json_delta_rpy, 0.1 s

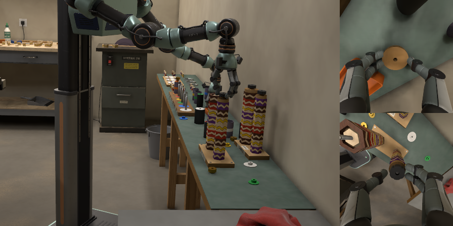R 674 -193 275, 0 0 -100, 91 -41 0, 38, tips 0 -28 146, 12 27 147, -12 27 147. L 396 627 16, -1 0 -100, 25 97 0, 47, tips 0 31 145, 12 -33 146, -12 -33 146. Base. Camera 1111 -1780 594, -37 90 -24, 92 39 5

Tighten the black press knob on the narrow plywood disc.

{"right": {"position": {"x": -0.5, "y": -0.4, "z": 0.2}, "rotation": {"roll": -0.2, "pitch": 0.0, "yaw": 11.6}}, "left": {"grip": 0.25}}
